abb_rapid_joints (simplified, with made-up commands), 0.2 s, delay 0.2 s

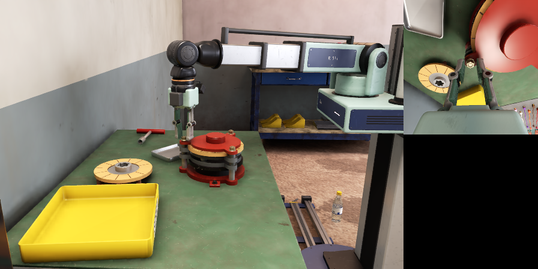R joints -30 93 120 120 0 -93 146, 652 354 116, 0 0 -100, -90 43 0, 24. Torso joints 665. Base. Camera 545 1320 401, 6 -96 -28, -100 -6 0
MoveAbsJ [-30.4,93.2,120.3,120.3,0.0,-93.4,146.0], v10, fine, tool0;
g_MoveTo 24.0;
Set_torso [665.2];
Set_base [0.0,0.0,0.0];

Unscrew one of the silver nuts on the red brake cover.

MoveAbsJ [-30.4,93.2,120.3,120.3,0.1,-93.4,169.3], v10, fine, tool0;
Set_base [0.0,0.1,0.0];
